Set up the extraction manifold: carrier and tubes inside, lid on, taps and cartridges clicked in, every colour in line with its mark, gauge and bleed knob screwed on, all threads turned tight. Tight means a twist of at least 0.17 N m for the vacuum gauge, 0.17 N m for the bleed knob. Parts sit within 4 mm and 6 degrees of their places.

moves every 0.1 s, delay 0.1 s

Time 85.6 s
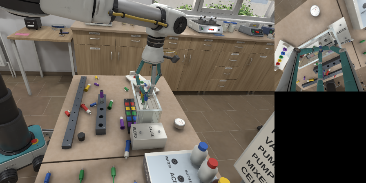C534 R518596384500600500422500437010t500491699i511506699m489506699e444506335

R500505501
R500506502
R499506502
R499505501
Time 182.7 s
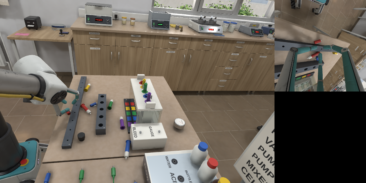C534 R433619383499583556498444583026t500481700i517510699m483510700e418509271

R498515504
R497521504
R498521502
R497516501
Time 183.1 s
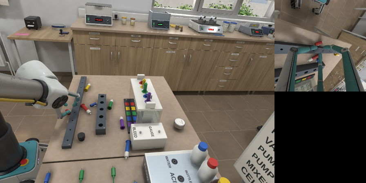C534 R433625384499583556498444583026t500481700i517510699m483510700e420512273

R498510501
R498505503
R497501505
R495499507
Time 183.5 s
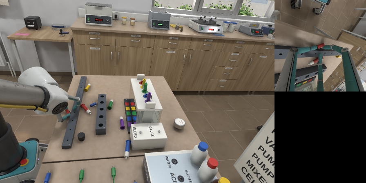C534 R433628384499583556498444583026t500481700i517510699m483510700e421514274

R493498509
R492498510
R492499510e506499506
R493499508
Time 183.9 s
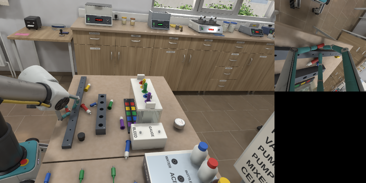C534 R431628387499582557498443582026t500481700i517510699m483510700e423514276

R494498506
R496494503
R497490501
R498482500
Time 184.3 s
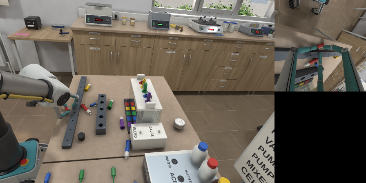C534 R431627388499583556498444582026t500481700i517510699m483510700e423513277

R498477500
R498478501
R498484501
R498490502
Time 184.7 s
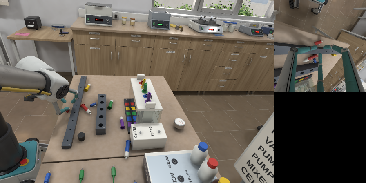C534 R431620388499583556498444583026t500481700i517510699m483510700e422510274

hold
R498496501
hold
R498498501
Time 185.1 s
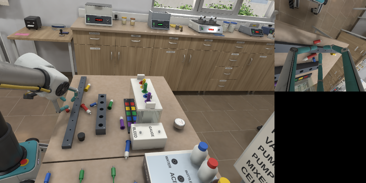C534 R431619388499583556498444583026t500481700i517510699m483510700e421510274

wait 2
R497499502501495495500
R495498503501488489500
R493498504501479482500
R491498505501473476500
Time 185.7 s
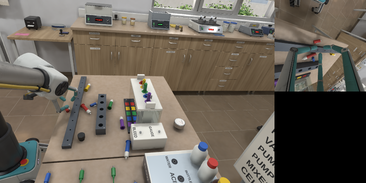C534 R430619388501582557487443581026t500481700i517510699m483510700e421510274

R491498506501468473500e502497502
R490497506500466471500e503496503
R490497506499466470500e503497503
R490498506499466470500e503497502
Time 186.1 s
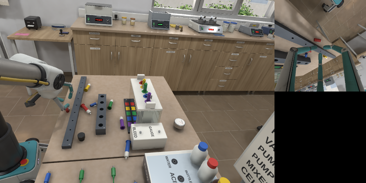C534 R428618390505581559443454568026t500481700i517510699m483510700e422509275

R490498506498467470500e502499501
R490497506498467470500e502499502
R490497507497467469500e503499503
R490498506497467469500
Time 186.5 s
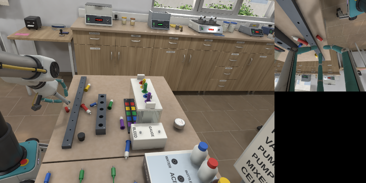C534 R426618392510579560410481540026t500481700i517510699m483510700e423509276

R491498506496467469500
R491498506495467469500e499505500
R491497506495467469500e497507499
R491498506495468469500e493511495
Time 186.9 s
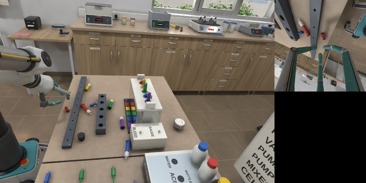C534 R423617394515578561401517503026t500481700i517510699m483510700e424511277

R492499505495471471500e491513494
R492501504495475474500e490514493
R494503503496483482500e492512495
R496505502498490490500e493510497
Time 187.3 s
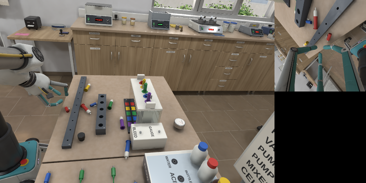C534 R421617395519576562416546470026t500481700i517510699m483510700e422515276

R498505501499496495500e494507496
Re494505496
R499501501500499499500
hold
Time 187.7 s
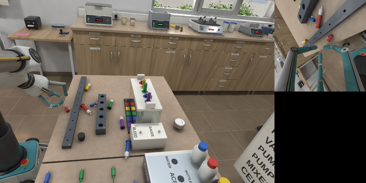C534 R421619395521576562421550464026t500481700i517510699m483510700e420518275

hold
hold
hold
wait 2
R499499500
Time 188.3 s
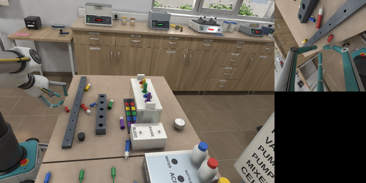C534 R421619395520576562421550464026t500481700i517510699m483510700e420518275

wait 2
R499507500e495506498
R499515499e492512497
R498521499e490517497
R499522499e489518497
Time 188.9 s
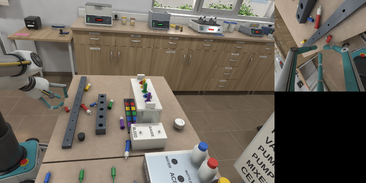C534 R421623395520576562421550464026t500481700i517510699m483510700e419521275

R498517500e491514498
R499511501e493510498
R501504502e495505498
R503501502e496503498
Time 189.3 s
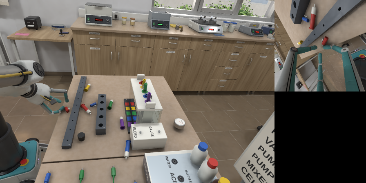C534 R422628395520576562421550464026t500481700i517510699m483510700e417526275

R504500504
R506499506
R507499507
R508499506
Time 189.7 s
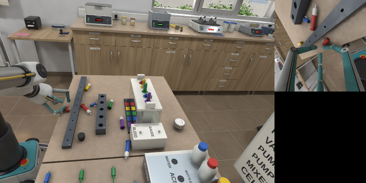C534 R424628396520576562421550464026t500481700i516510699m483510700e417527276

R508499505
R508499504
R507499503
R506498501
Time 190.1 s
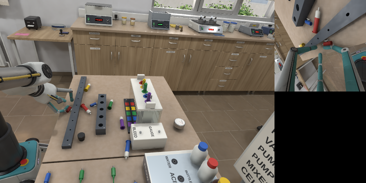C534 R427628398520576562421550464026t500481700i516510699m483510700e418526277

R502495501
R500490501
R498483501i503496501
R498478500
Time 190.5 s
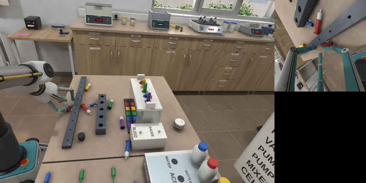C534 R427625398520576562421550464026t500481700i516510699m483510700e418525276

R498479500i501499500
R498483501
R498490501
R498494501i499501500
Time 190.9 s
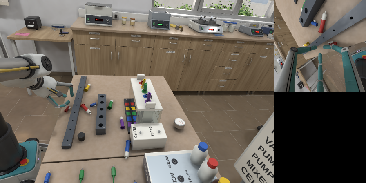C534 R427620398520576562422551464026t500481700i517509700m483510700e418522275

hold
hold
hold
R498499494499497495500
R496498487498493489500
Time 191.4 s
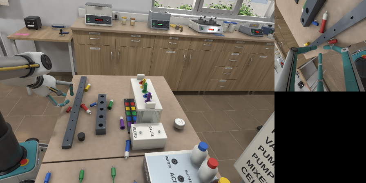C534 R427619398520576562422551464026t500481700i517510700m483510700e418522274

R494498476496488482500
R492497471495485477500
R493497473495487478500e473493474
R494497479495490483500e470501476
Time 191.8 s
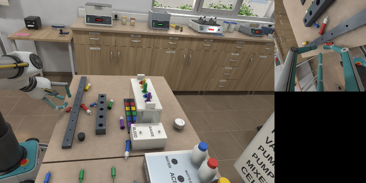C534 R426619390527574562439563452026t500481700i516510700m483510700e411519268

R496497484496492487500e468505478
R497498487496493489500e469506480
R497498488497493489500e467506481
R497498488497494490500e467506482
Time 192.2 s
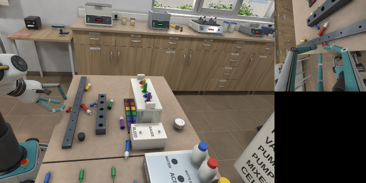C534 R425618384532572561454569443026t500481700i516510700m483510700e401522261

R498498489497495491500e472503485
R498499492e482500490
Re491498494
hold
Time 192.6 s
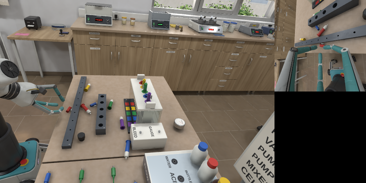C534 R425618381535571561464570439026t500481700i516510700m483510700e394524258

R499499501500500499500
hold
hold
hold
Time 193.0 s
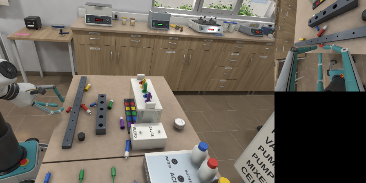C534 R425618381536571561464571439026t500481700i516510700m483510700e394524258

R501503505
R504508509e494515503
R508515515e490528507
R510520519e487536510
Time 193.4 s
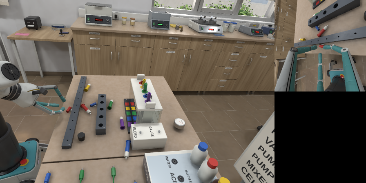C534 R426620383536571561464571439026t500481700i516510700m483510700e392529259

R509521519e486536511
R507519515e486530510
R504515509e488520506
R501511504e490512503
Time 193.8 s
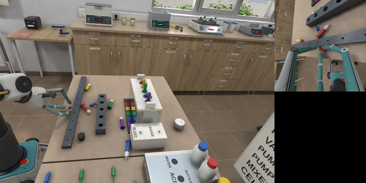C534 R429627388536571561464571439026t500481700i516510700m483510700e388540263

R500507502e491507500
R499505500e492505499
R497503500i501500500e492503498
R496501500t500502500i499499500m502499500e491502497
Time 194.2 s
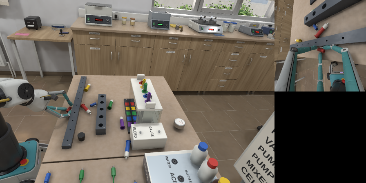C534 R429629388536571561464571439025t500481700i516509699m483509699e385543264

R494501500t500505498i495497498m505497498e491501497
R494500500t500507498i492496498m507497498e490502497
R495501500t500499500i500501500m500501500e491502497
Rt500497501e492502498
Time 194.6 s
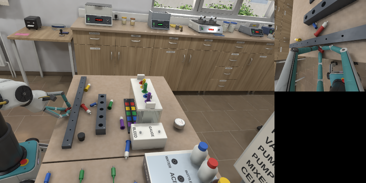C534 R428630388536571561464571439015t500486698i512506698m487507698e382545264

R498501500i504503501m497502501
R499502500i503503502m497502502
Ri503503502
Rm497503502
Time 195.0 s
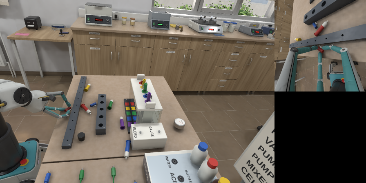C534 R428630388536570561464571439019t500483699i513507699m486507699e380546264

Ri504504502
Rt500504500i497500501m503500501
Ri497499501m504499501
Rt500504500i496499500
Rt500504500i499502500m501502500
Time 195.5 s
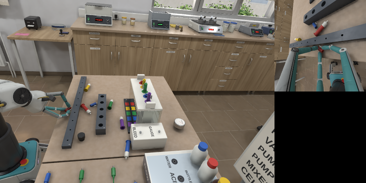C534 R428630388536571561464571439013t500486699i512505700m488504700e380546264

Rt500504500
Rt500504500
Rt500502499i494498498m507498498
Rt500504498i491496497m510496497
R499499501
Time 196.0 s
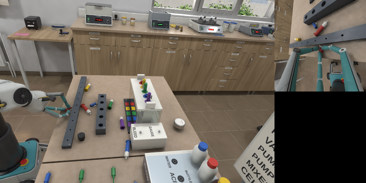C534 R428630388536570561464571439011t500489699i512505699m489504699e380546264

R499496501i492498498
R499489501m508498498
R499479501
R498474501t500502499i491497497
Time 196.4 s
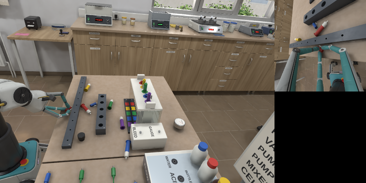C534 R428629388536571561464571439010t500490698i512505699m489504699e380545263

R499475500m508497497
R499482501
R499489501i491498497
hold
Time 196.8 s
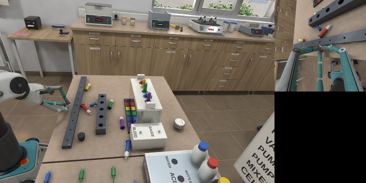C534 R428621388536571561464571439010t500490698i512505699m489504699e382542262

R499497501
R499498501
hold
Rt500501500
Rm508498497
